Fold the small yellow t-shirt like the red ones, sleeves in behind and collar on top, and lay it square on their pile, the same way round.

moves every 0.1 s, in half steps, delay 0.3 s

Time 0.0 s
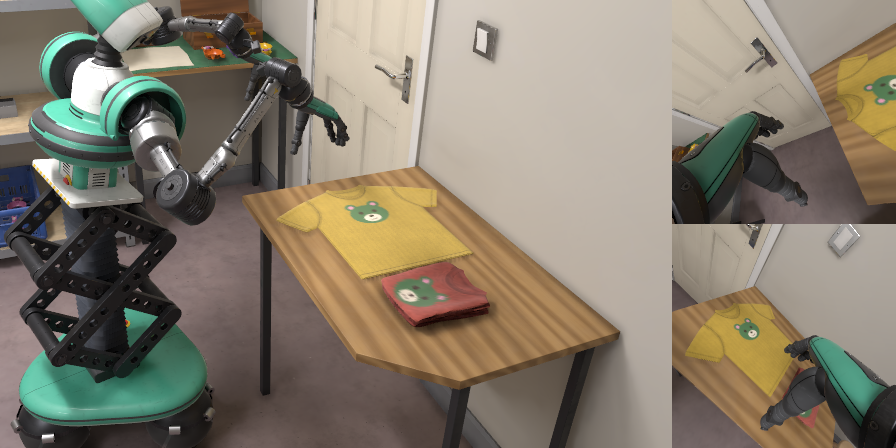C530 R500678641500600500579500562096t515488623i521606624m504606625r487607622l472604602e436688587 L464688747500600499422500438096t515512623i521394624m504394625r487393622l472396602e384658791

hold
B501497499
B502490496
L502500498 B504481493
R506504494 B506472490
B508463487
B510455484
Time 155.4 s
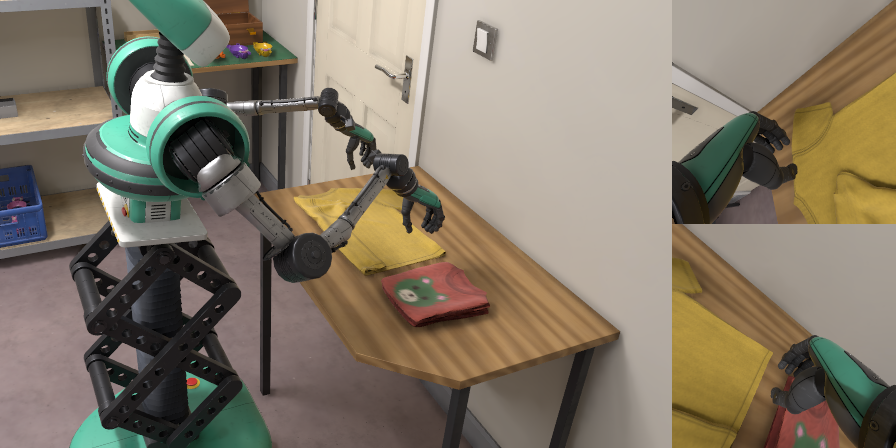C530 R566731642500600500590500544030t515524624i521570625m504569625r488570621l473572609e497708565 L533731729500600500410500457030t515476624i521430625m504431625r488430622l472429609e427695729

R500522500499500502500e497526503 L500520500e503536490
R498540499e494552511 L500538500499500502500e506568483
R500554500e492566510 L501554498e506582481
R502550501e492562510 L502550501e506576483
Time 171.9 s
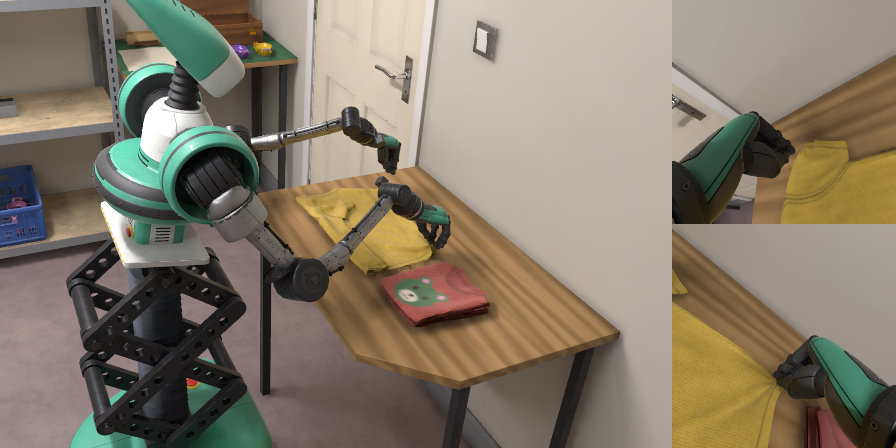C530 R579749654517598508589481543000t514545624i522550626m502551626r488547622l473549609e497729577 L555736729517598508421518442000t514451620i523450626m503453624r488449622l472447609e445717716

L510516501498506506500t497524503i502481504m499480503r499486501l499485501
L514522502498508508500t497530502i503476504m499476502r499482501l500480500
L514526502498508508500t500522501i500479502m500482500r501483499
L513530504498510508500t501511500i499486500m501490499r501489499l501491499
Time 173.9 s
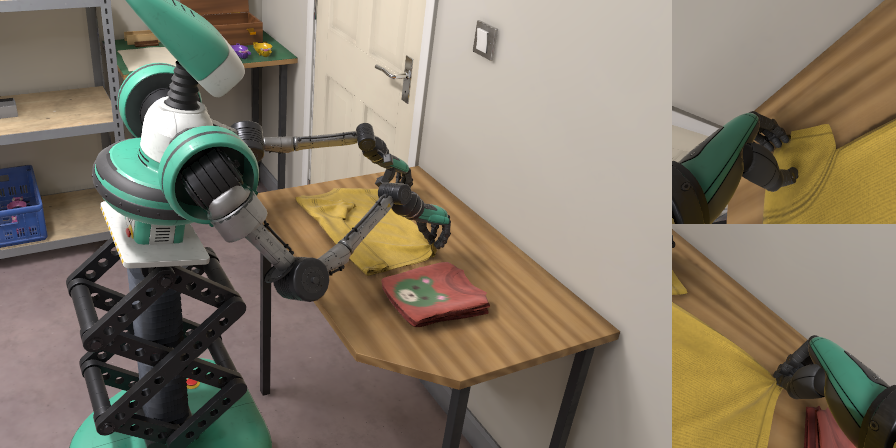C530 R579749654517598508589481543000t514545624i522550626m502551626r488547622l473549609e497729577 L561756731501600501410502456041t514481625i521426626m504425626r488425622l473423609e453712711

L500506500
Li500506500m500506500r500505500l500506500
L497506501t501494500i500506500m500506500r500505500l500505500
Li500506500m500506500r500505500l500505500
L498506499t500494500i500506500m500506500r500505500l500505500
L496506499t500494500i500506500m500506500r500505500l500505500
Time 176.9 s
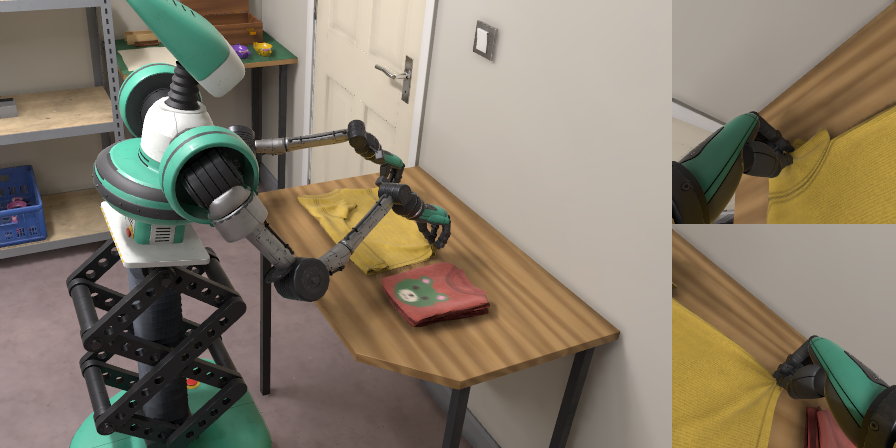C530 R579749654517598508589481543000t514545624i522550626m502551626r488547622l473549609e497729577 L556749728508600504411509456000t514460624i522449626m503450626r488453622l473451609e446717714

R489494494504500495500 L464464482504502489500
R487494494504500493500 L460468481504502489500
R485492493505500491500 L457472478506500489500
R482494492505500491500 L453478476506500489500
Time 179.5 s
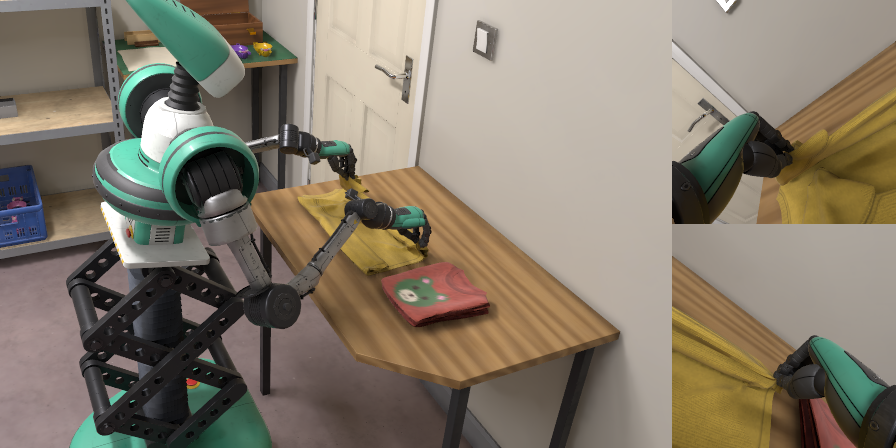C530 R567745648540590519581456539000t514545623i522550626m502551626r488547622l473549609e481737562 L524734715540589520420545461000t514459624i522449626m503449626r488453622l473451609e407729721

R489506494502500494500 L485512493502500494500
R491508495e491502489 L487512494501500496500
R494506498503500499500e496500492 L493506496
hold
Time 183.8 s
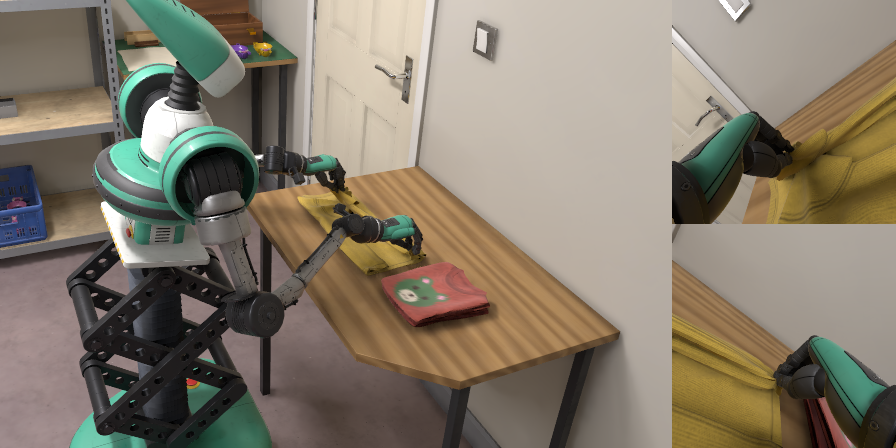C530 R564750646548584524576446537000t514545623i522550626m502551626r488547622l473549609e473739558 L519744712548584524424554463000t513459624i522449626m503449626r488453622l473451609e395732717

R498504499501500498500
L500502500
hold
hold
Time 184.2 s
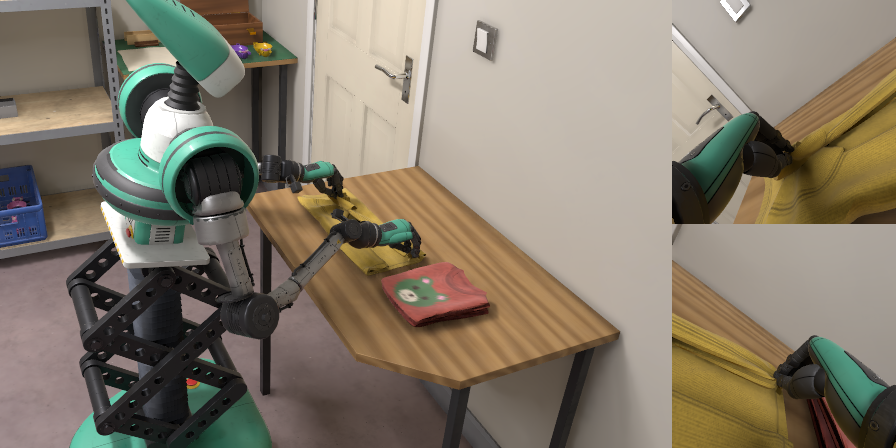C530 R563752646550583524575445536000t514545623i522550626m502551626r488547622l473549609e471740558 L518748711550583525426556464000t513459624i522449626m503449626r488453622l473451609e393732715

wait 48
R502498501498500506500t507538476i496475487r500501500l499501500 L498500499499500504500t508459476i495527486r500499500l499499500
R502498501494500511500t505523487i498487493m502496496r499508501l499506501 L498498499498500506500t505474487i497514493m502504496r499492501l498493501
R501496498493500515500t502495499i500508500m502512500r499521502l498520501 L500498500498500508500t503502498i499493499m501488499r499479502l498483502
R499496497493500515500t501476501i499522500m501518500r500523501l500526500 L498498499498500508500t502520500i499480500m501479499r499477501l499477501
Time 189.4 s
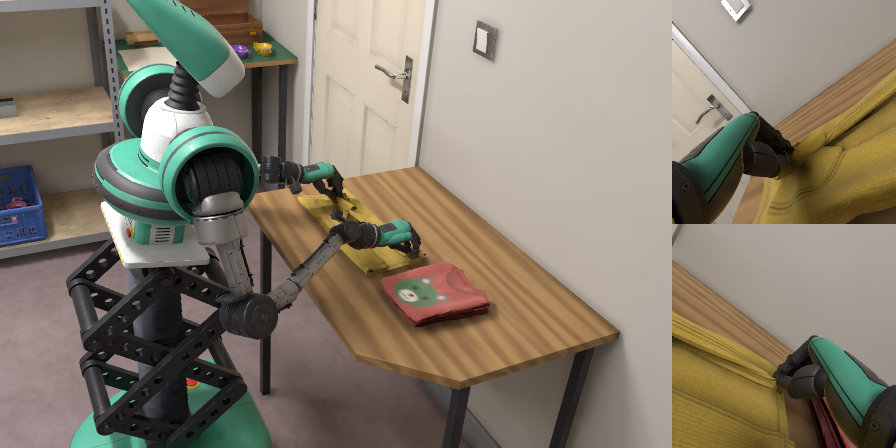C530 R563752646550583524575445536000t514545623i522550626m502551626r488547622l473549609e472740558 L518748711550583524425556463000t513459624i522449626m503449626r488453622l473451609e394732715

R496498499494500513500t501471502i497522501m501520500r501519499l501519499 L497498497496500507500t503525501i501478499m501483499r501479500l501483500
R496498499494500513500t501476501i498519499m501515499r501510498l501509499 L495498496496500507500t501522501i500482499m501486500r501490498l501492499
R495498496493500515500t500491500i498507499m501507499l501504499 L493496496498500506500t500508500i500493499m500494500l502494499
R491496495494500513500t500499500m501501500 L489496494498500506500t500501500i500499500m500498500
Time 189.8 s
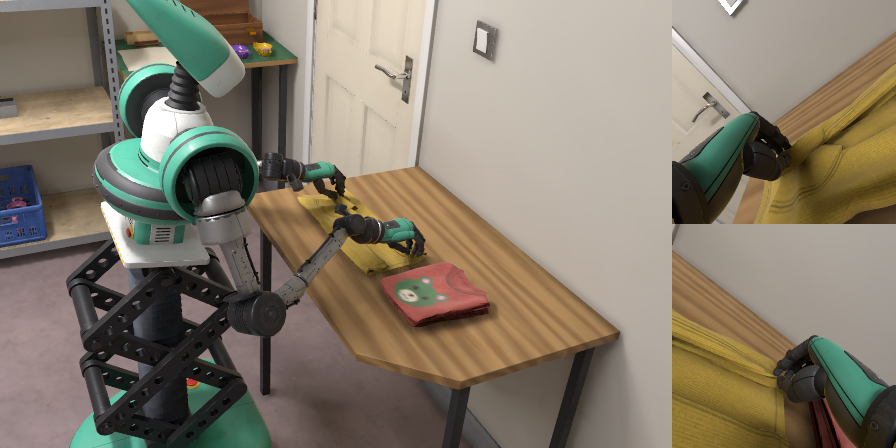C530 R563752646541589520580455539016t515533624i523563626m503565626r487568623l471571610e476738558 L517748711545586523423551462018t515468623i521436626m504434625r487432623l471431611e395732716

R485498493492500512500i500499500 L482498492498500506500e492492510
R482498492492500512500 L478500489498500506500
R478498489494500513500 L475500488496500505500i500501500
R477498486494500513500 L473498487496500505500
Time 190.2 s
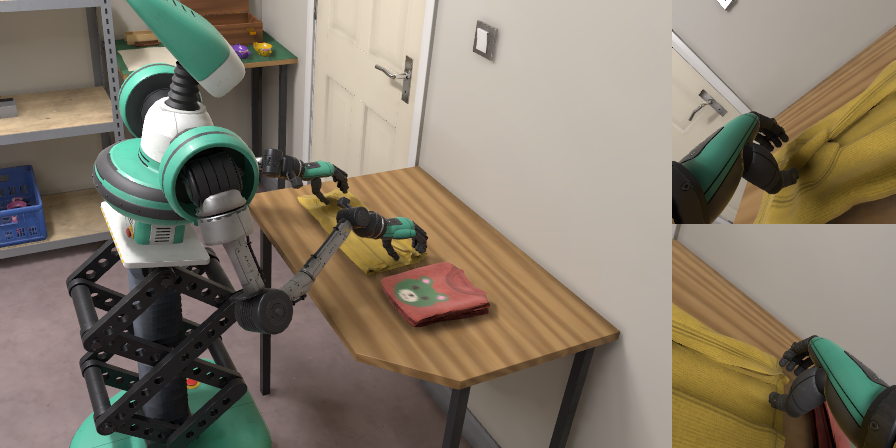C530 R561752645532593516584465541042t515518624i521575625m504575625r488575621l473577609e479737559 L515748710541589521420546461042t515481624i521425625m504425625r488425622l473424610e395731718

R476500488494500513500 L473496485
R476498488494500513500 L477498486499500504500
R478498489494500513500 L480498489498500506500
R480498489494500511500 L482496490498502506500
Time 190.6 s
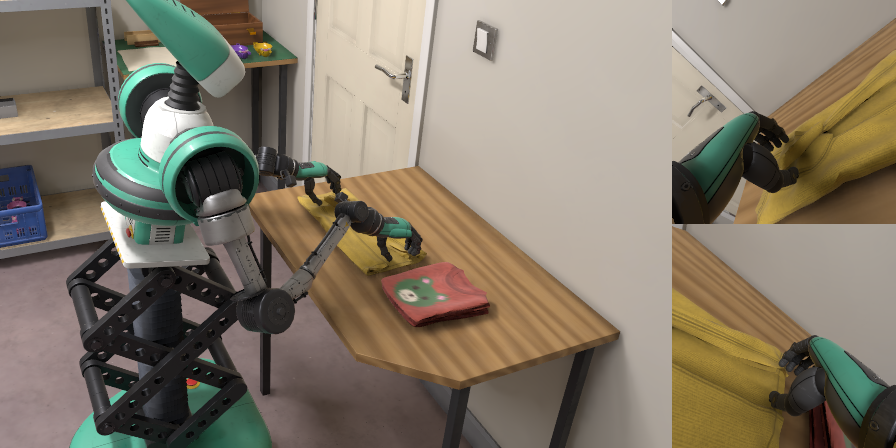C530 R556752642523597511587475542040t515519624i521574625m504574625r488575621l473577609e479737558 L509747707538590519419543460041t515481624i521425625m504425625r488425622l473423610e391730718

R484492491495498509500 L487492489501506504500
R484484491496494507500 L491484489501508503500
R486476491496494505500 L495474490503510503500
R489470490497494503500 L499466491503510503500
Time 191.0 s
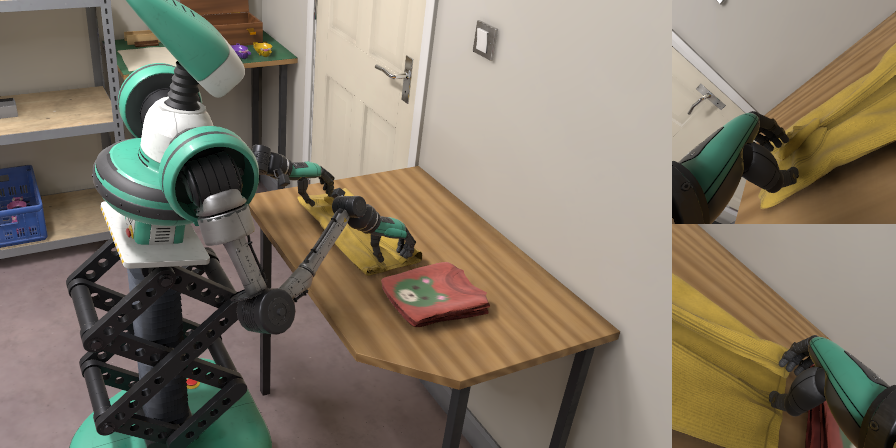C530 R551751640514599507589484543040t515519624i521574625m504574625r488575621l473577609e480736558 L505747704535592518417540461041t515481624i521426625m504425625r488425622l473423610e389729719

R491464489497488501500 L504462493503512505500
R492460487498484499500 L510458495502514507500
R492456485498482499500e522482478 L520454498502514507500
R495452484498482499500 L525450500502514507500
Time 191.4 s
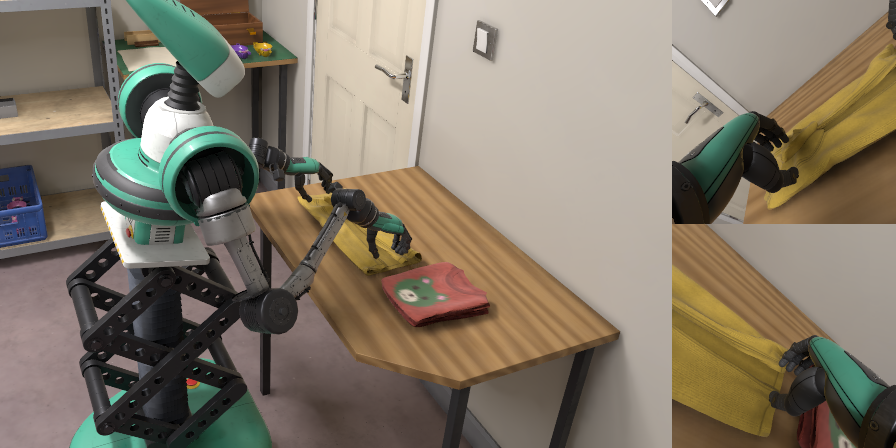C530 R548746638511599505587488548040t515519624i521574625m504574625r488575621l473577609e482735556 L504741702535592517413538468041t515481624i521426625m504425625r488425622l473423610e391727722

R500446481497482501500 L531446502502514507500e558484523
R500446481499484502500 L534448505502514507500
R499466489500490500500 L522466503503510505500
hold
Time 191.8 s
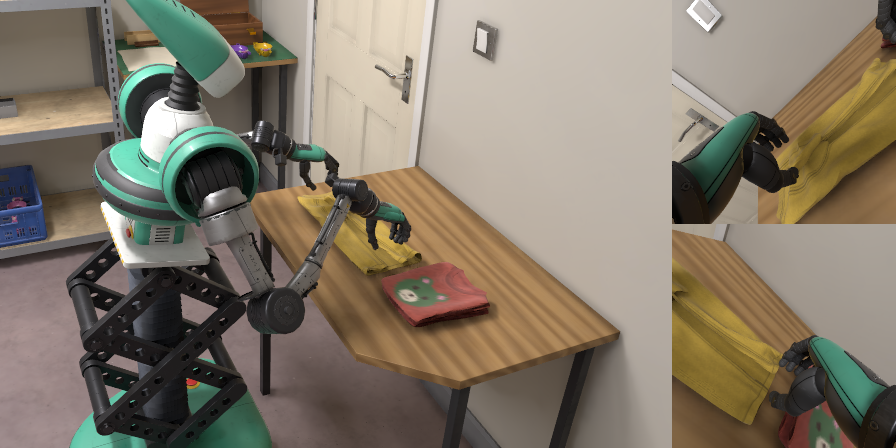C530 R546736634511599505579488560040t515519624i521574625m504574625r488575621l473577609e487731552 L509731702531594515409534478040t515481624i521426625m504425625r488425622l473423610e402724727

R500498500
hold
E501502
E507518
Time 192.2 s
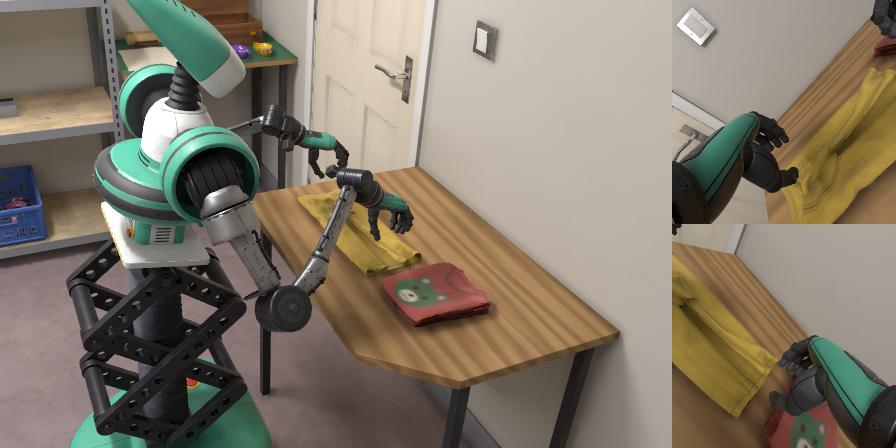C530 R546730632511599506575488565040t515519624i521574625m504574625r488575621l473577609e489729551 L512725702529595514406531484040t515481624i521426625m504425625r488425622l473423610e407723728

E518545
E527569
E530575
E523557
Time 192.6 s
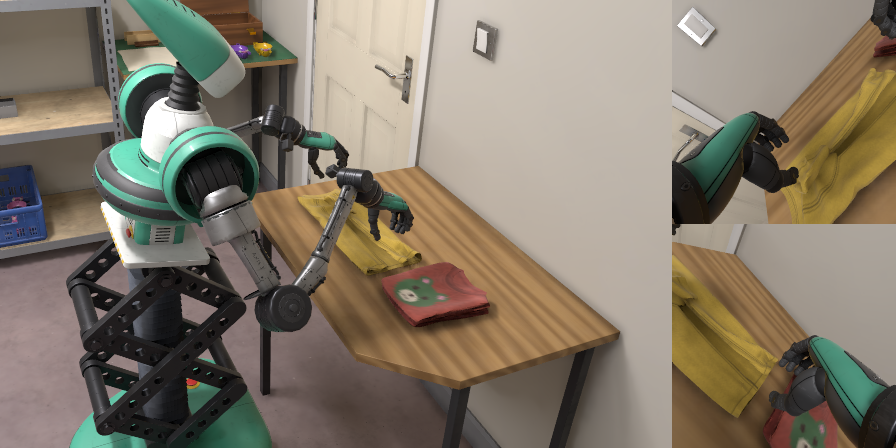C530 R546730632511599506575488565040t515519624i521574625m504574625r488575621l473577609e489729551 L512725702530594514407532484040t515481624i521426625m504425625r488425622l473423610e407723728

hold
hold
hold
hold
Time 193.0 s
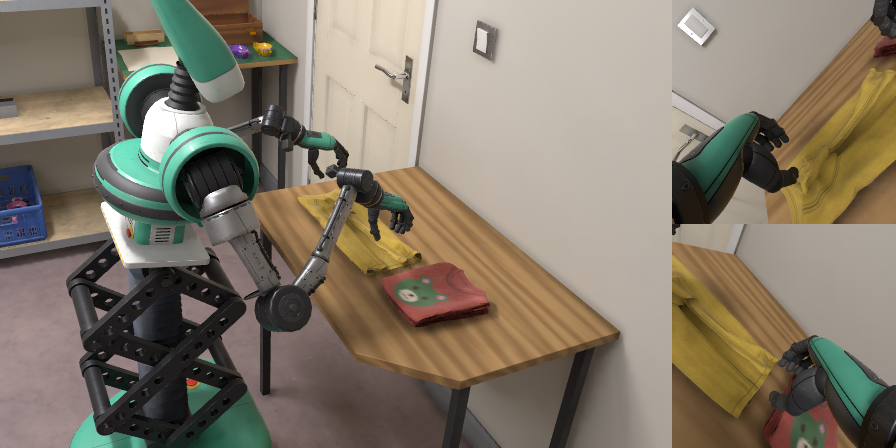C530 R546730632511599506575488565040t515519624i521574625m504574625r488575621l473577609e489729551 L512725702530594514407532484040t515481624i521426625m504425625r488425622l473423610e407723728

hold
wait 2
B504501500
B512503500
B521505500
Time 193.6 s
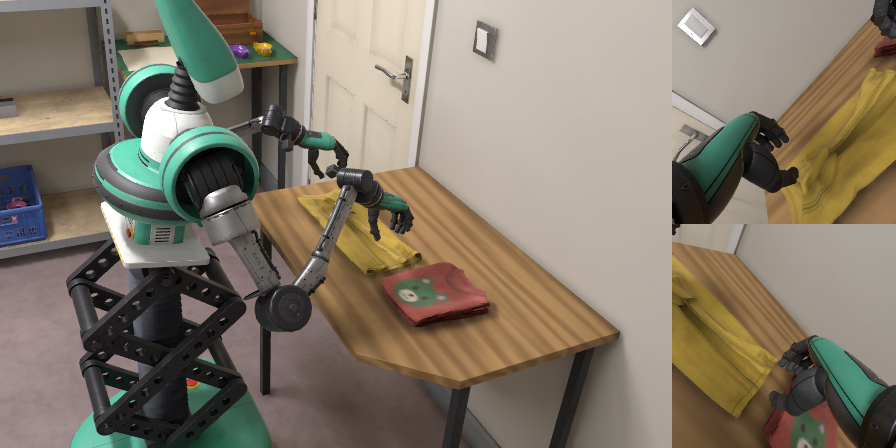C530 R546730632511599506575488565040t515519624i521574625m504574625r488575621l473577609e489729551 L512725702530594514407532484040t515481624i521426625m504425625r488425622l473423610e407723728

L506504505 B526507500
B527507500
B524506501
B516504501
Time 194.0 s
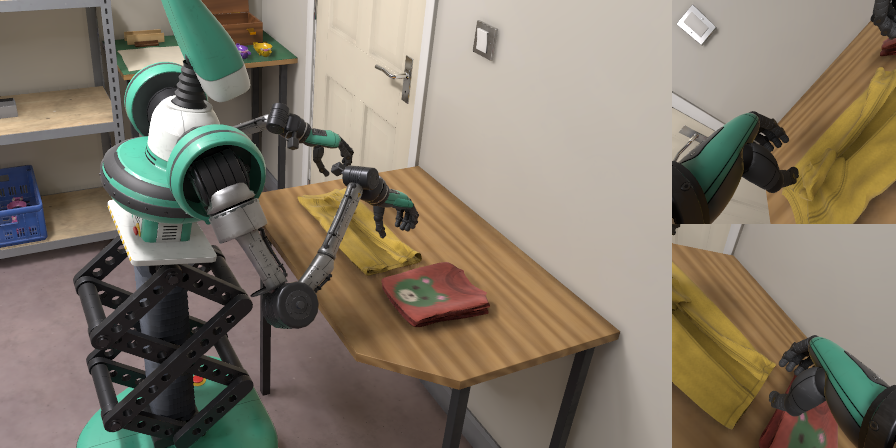C530 R553730638511599506575488565040t515519624i521574625m504574625r488575621l473577609e495729556 L519725707530594515407532484040t515481624i521426625m504425625r488425622l473423610e413723733

hold
hold
hold
E500489
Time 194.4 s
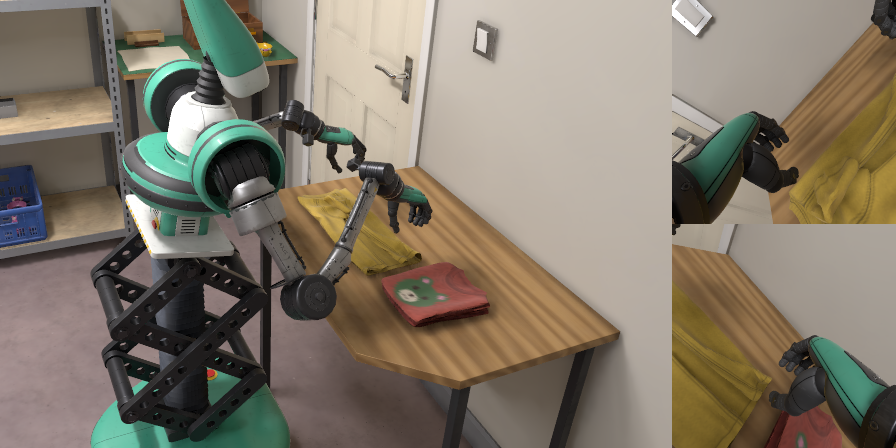C530 R559730643510599505575489565040t515519624i521574625m504574625r488575621l473577609e501729561 L525725713529595514406531484040t515481624i521426625m504425625r488425622l473423610e419723738

E500467
E500447
E500444
E500461
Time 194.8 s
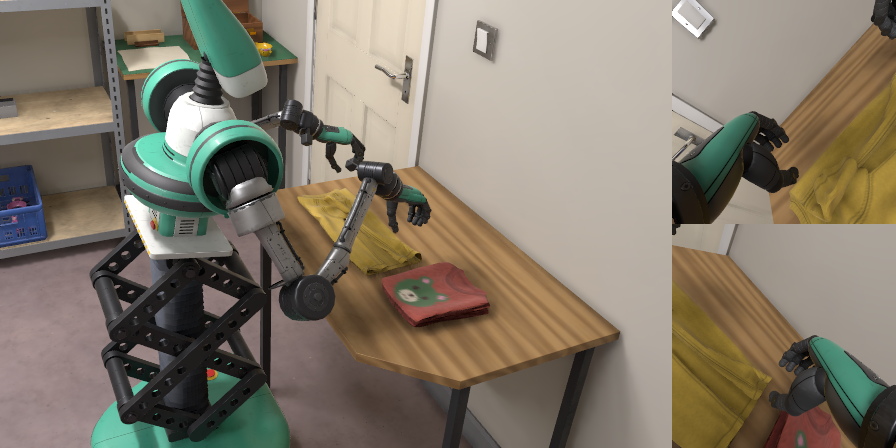C530 R558730643511599506575488565040t515519624i521574625m504574625r488575621l473577609e501729561 L524725712529594514407532484040t515481624i521426625m504425625r488425622l473423610e419723738

hold
hold
hold
hold
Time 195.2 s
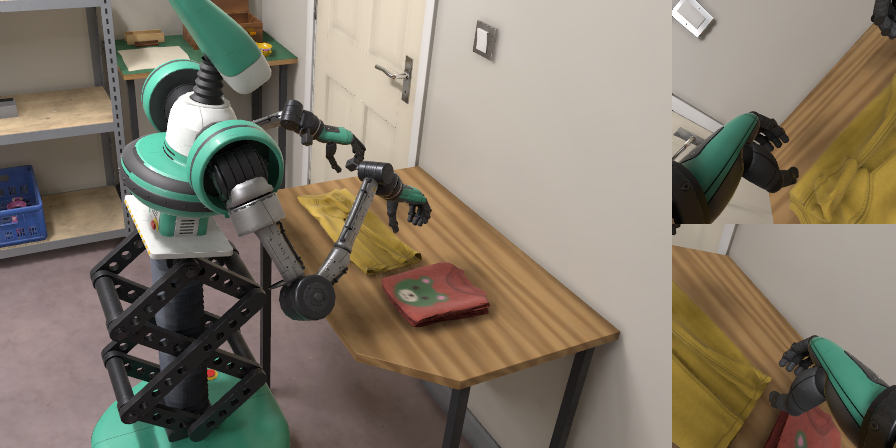C530 R558730642511599506575488565040t515519624i521574625m504574625r488575621l473577609e501729561 L524725712530594514407532484040t515481624i521426625m504425625r488425622l473423610e419723738

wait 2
R489500490498488499500t500501500i500501500r500499500l500499500 L519500489500512504500m500499500r500501500l500501500
R478500481497478501500t500505499i500498500m500499500 L536500477501522512500t500495500i500502500m500501500
R476500477497474501500t500501500i500499500l500499500 L544500470500526513500t500499500i500501500
R476502477497472501500t500504500i500498500 L542500469501526512500t500495500i500503500
